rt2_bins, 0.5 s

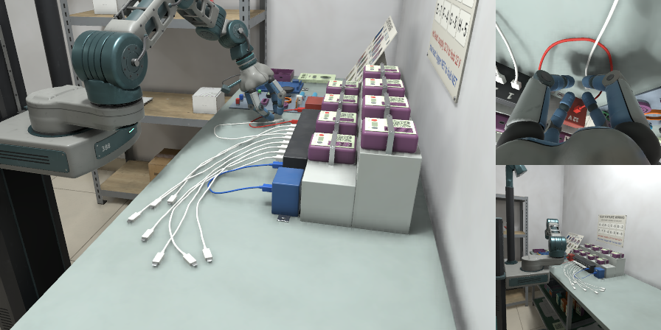R 456 452 840, 46 5 -88, 16 98 14, 26, tips 0 -23 157, 22 0 157, 0 23 158, -22 0 158. Base. Camera 743 -795 1276, -26 86 -44, 96 28 -1

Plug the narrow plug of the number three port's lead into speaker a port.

0 137 142 148 158 147 178 214 128 128 128 128 128 128 128 128 128 128 128 128 128 128 128
